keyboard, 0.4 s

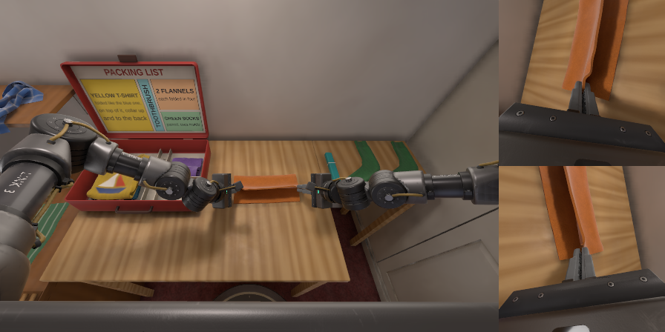R 191 625 384, -46 72 52, -3 -60 80, 3. L -49 627 387, 43 72 54, 2 59 -80, 3. Base. Head 0 52. Camera 686, 0 79 62, 100 0 0

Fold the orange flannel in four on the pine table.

R> d1 f20 s13 i2 e1 L> f19 s15 i2 j1 x1
